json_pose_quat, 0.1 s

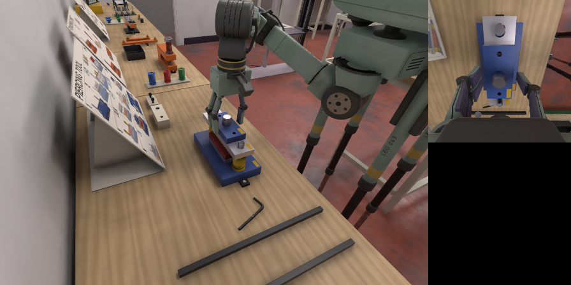R 618 -41 129, 0 0 -100, -100 0 0, 68. Base. Camera 870 406 477, -33 -69 -64, -91 41 3
{"arm": {"position": [0.618, -0.041, 0.129], "rotation": [0.002, -0.706, 0.708, 0.000], "gripper": 0.068}, "base": [0.000, 0.000, 0.000]}

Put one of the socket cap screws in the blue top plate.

{"arm": {"position": [0.618, -0.042, 0.151], "rotation": [0.001, -0.706, 0.708, -0.004]}}
